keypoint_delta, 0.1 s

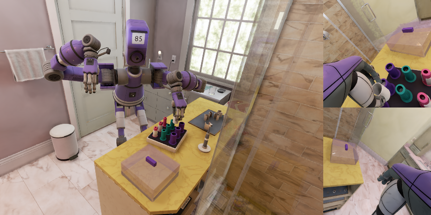R -314 332 807, 0 100 0, 17 0 -99, 96, tips 15 -12 123, 21 106 124, 4 106 125, -13 107 122. L 121 479 809, 0 100 1, -38 -1 92, 25, tips 15 -27 124, 24 -67 125, 6 -68 125, -10 -43 56. Base. Camera 621, 4 47 88, 100 -8 0

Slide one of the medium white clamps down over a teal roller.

R500500500500500500500500500 L463498462507500482494500510t500490497i500504499m500506498r500501501
